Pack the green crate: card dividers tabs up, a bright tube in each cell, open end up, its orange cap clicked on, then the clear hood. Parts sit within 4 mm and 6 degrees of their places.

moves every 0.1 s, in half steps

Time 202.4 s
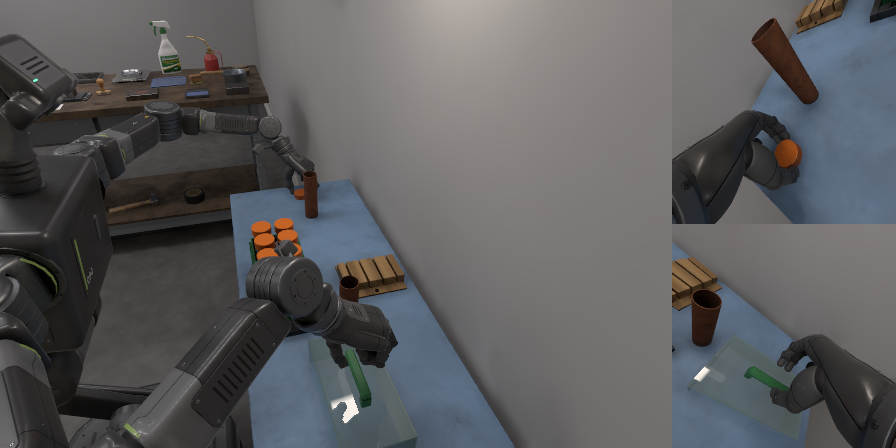C535 R515628347500600499596500529034t515522624i524571625m506571625r490540566l479539560e449594275 L479659526500600500409500542043t516482625i524424625m507424625r490460566l479461559e383598525

Lt499496500i500505500m500505500
Lt500498500i500501500m500501500
Lt500494499i499502499m500502499r500500498l500500499
Lt501490498i499504499m499504498r500500497l500500497
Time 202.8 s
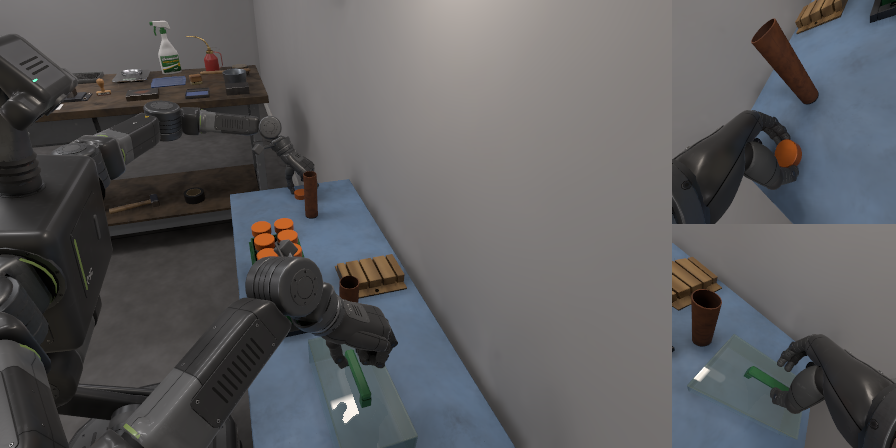C535 R515628347500600499596500529034t515522624i524571625m506571625r490540566l479539560e449594275 L479659526500600500409500542039t515480625i524426625m507426625r490460565l479461559e383598525

L498482499t501489498i499505499m499506498r500500497
L498454499t501489498i500506499m500507499r500500497l501500497
L499422497r500500497
L497396496r500500497l501499498e496464500
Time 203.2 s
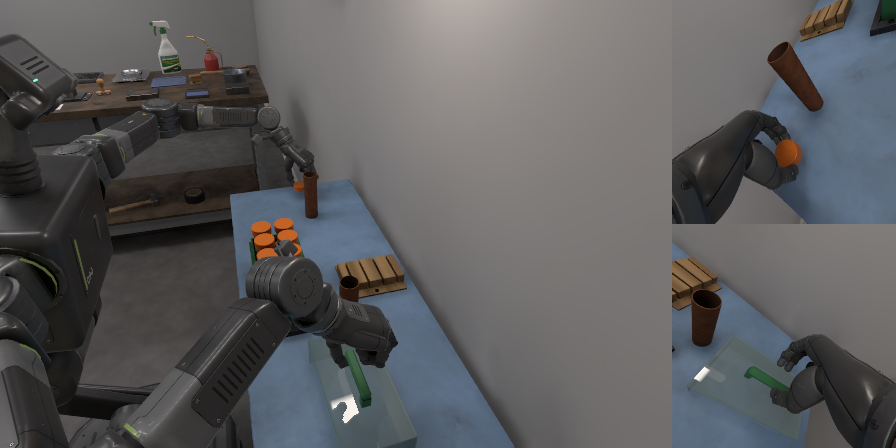C535 R515628347500600499596500529034t515522624i524571625m506571625r490540566l479539560e449594275 L479651526500600500409500542038t516479624i524427625m506426625r490460562l479461556e382596525

L499382488t500489498r500500497l500500498
L500378473500502500500
L503394448r500499497l500500498
L504410424
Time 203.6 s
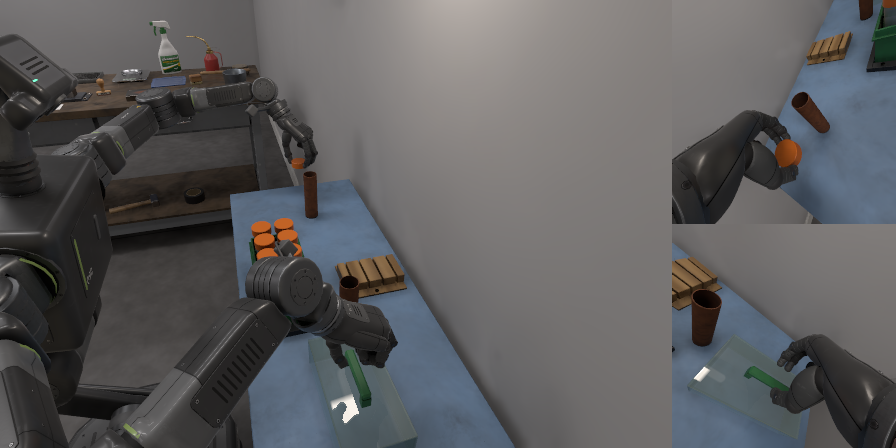C535 R515628347500600499596500529034t515522624i524571625m506571625r490540566l479539560e449594275 L479627519500600500410500543037t515479624i524427625m506426625r491460558l479461553e382589524

L506436402500502500500
L508458388500504500500r499499499l500499499e516476495
L510476380e521476493
L508484379500504500500e527478491
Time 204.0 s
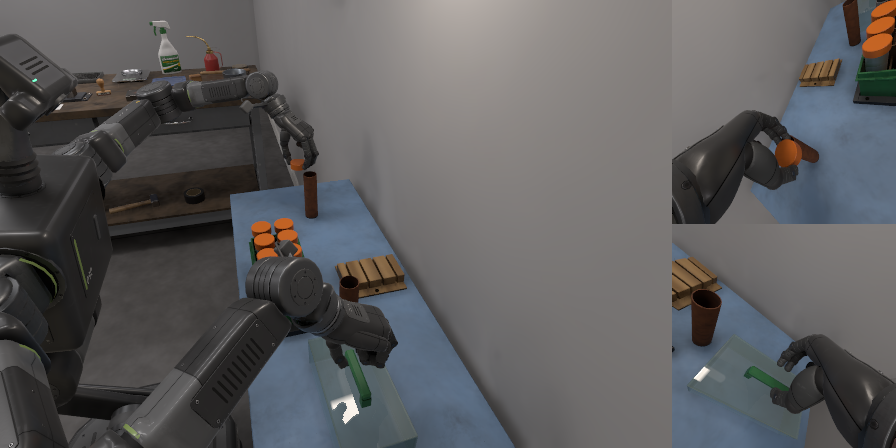C535 R515628347500600499596500529034t515522624i524571625m506571625r490540566l479539560e449594275 L481619497500600500410500544037t515479624i524427625m506426625r490459557l479460552e385584523

L506488378r500499499l500499499e532482489
L506490378498504499500e539480488
L509490377498504499500e546478483
L508490379e553478477
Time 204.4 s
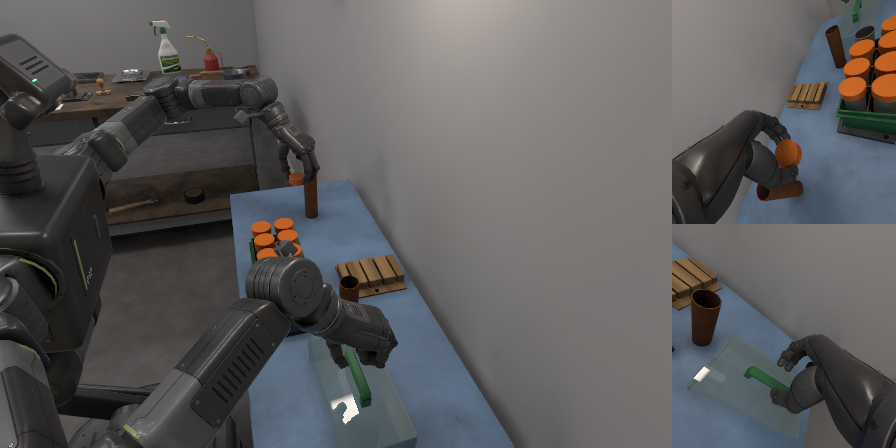C535 R515628347500600499596500529034t515522624i524571625m506571625r490540566l479539560e449594275 L482617472500600500412500547037t515479624i524427625m506426625r490458556l478459551e392580521

L508488379499504502500e558476473
L506490378e558470468
L506488378498504499500e561470463
L507488377e565466454
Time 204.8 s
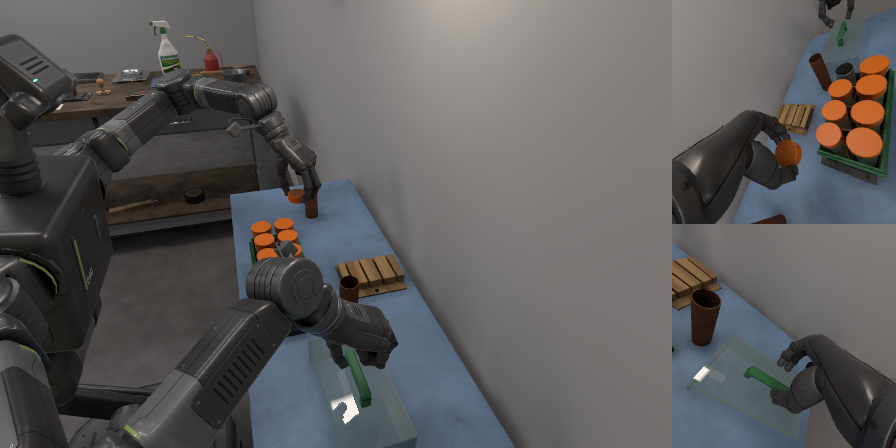C535 R515628347500600499596500529034t515522624i524571625m506571625r490540566l479539560e449594275 L484616451499600500412499548037t515479624i524427625m506426625r490458556l478459551e404575514

L508488379498504499500
L507490381500504500500
L508490379500504500500
L508490379e565468427
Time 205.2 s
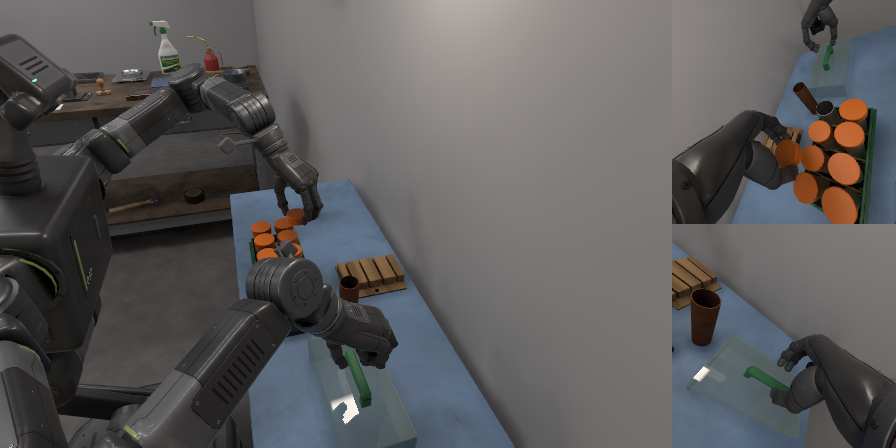C535 R515628347500600499596500529034t515522624i524571625m506571625r490540566l479539560e449594275 L486614424499600500414499551037t515479624i524427625m506426625r490458556l478459551e417569502

L507490381498502499500e560470423
L505494380498504499500e558476419
L505504395e550484424
L503520426
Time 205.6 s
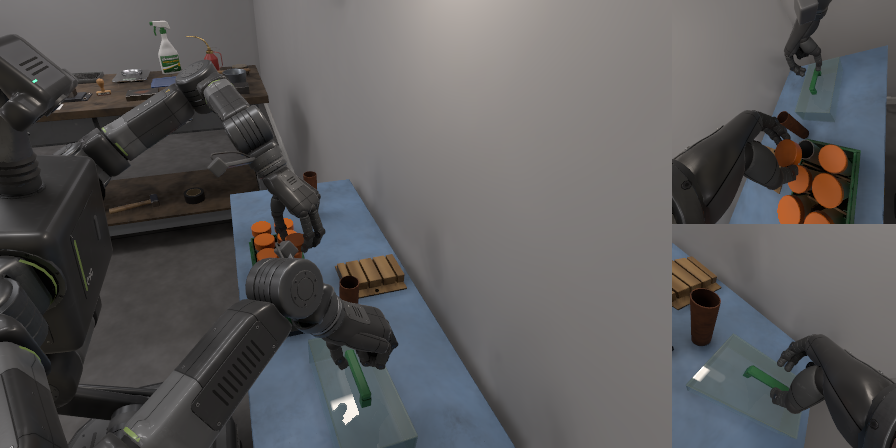C535 R515628346500600500596500529034t515522624i524571625m506571625r490540566l479539560e449594275 L487614401499600499415500552037t515479624i524427625m506426625r490458556l478459551e429564486

L501524458498502499500
L500516487
hold
hold
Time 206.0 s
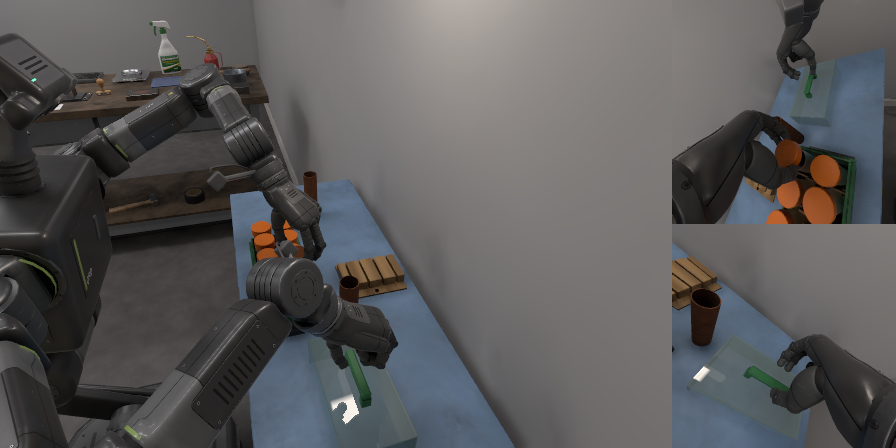C535 R515628347500600499596500529034t515522624i524571625m506571625r490540566l479539560e449594275 L488617398499600499415500553037t515479624i524427625m506426625r490458556l478459551e432564482

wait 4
L496498503
L496498503
hold
hold
L496510503503500499500
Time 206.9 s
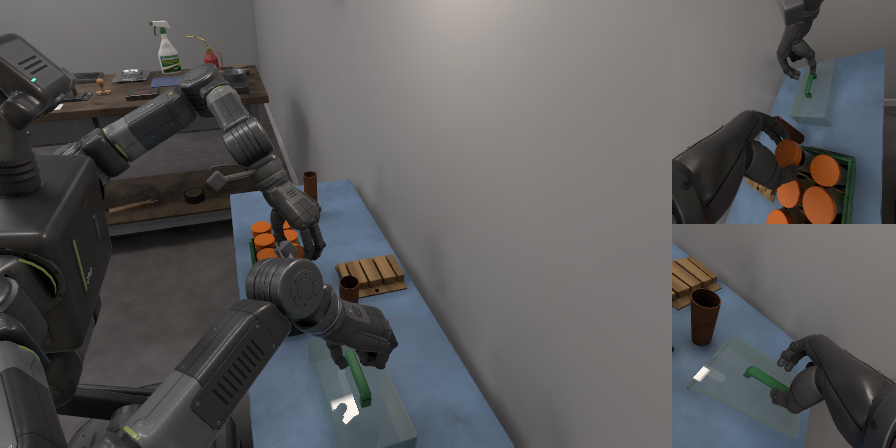C535 R515628347500600500596500529034t515522624i524571625m506571625r490540566l479539560e449594275 L487617398499600499415500553037t515479624i524427625m506426625r490458556l478459551e432565483

L496520505t502489498m500506498r500499499l500499500
L494528504
L496528503
L496528503
